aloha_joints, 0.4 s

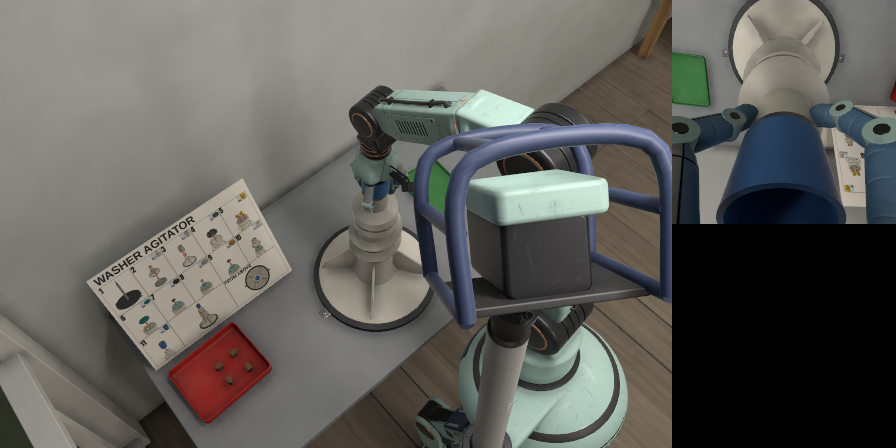R joints -2 3 113 0 56 -57, 394 11 369, 1 0 -100, 52 86 0, 48, tips 0 -32 145, 27 16 146, -28 17 146. Torso joints 286. Base. Camera -125 540 1463, 41 -33 -85, -69 -73 -5
[-0.031, 0.056, 1.976, -0.007, 0.975, -0.993, 0.34, 0.000, -0.032, 0.145, 0.027, 0.016, 0.146, -0.028, 0.017, 0.146, 0.286, 0.000, 0.000, 0.000]

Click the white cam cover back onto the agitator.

[-0.031, 0.069, 1.988, -0.008, 0.950, -0.993, 0.24, 0.000, -0.003, 0.132, -0.008, -0.005, 0.124, 0.008, -0.005, 0.123, 0.286, 0.000, 0.000, 0.000]
